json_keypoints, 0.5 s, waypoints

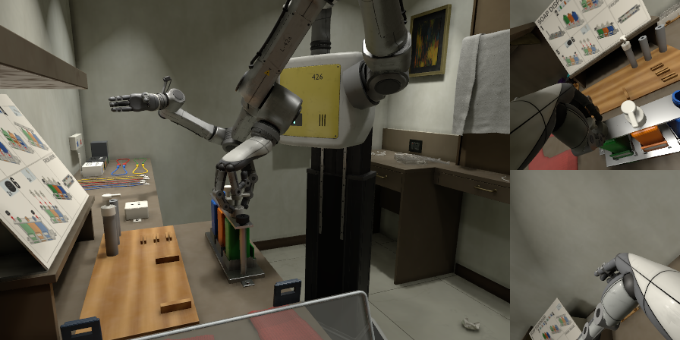R 410 -562 374, 76 65 -3, 65 -76 -9, 104, tips 9 -10 133, 25 112 135, 7 113 135, -11 113 131. L 538 87 148, 2 3 -100, -96 29 -1, 21, tips 16 -32 133, 26 -69 135, 6 -70 135, -11 -47 60. Base. Camera 1033 573 361, -74 -65 -20, -66 75 -1
{"right": {"points": [318.8, -640.5, 378.4, 369.9, -515.5, 379.9, 449.8, -609.3, 368.9], "thumb": [8.8, -10.0, 133.1], "index": [24.9, 112.2, 134.9], "middle": [6.5, 112.7, 135.3], "ring": [-11.4, 113.1, 131.3]}, "left": {"points": [535.3, 83.3, 267.7, 518.0, 92.4, 147.5, 557.3, 80.7, 148.0], "thumb": [15.6, -32.3, 133.4], "index": [26.0, -68.7, 134.8], "middle": [5.9, -70.3, 135.2], "ring": [-10.8, -46.9, 60.1]}, "base": [0.0, 0.0, 0.000]}

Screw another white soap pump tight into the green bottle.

{"right": {"points": [317.9, -639.1, 379.6, 369.0, -514.2, 380.8, 448.9, -608.0, 370.1]}, "left": {"points": [535.1, 88.4, 267.7, 528.3, 95.6, 147.7, 542.9, 81.9, 147.8], "thumb": [20.2, -70.5, 117.4], "index": [22.6, -51.4, 129.4], "middle": [5.9, -49.8, 126.6], "ring": [-10.8, -47.0, 60.1]}, "base": [0.0, -0.2, -0.001]}
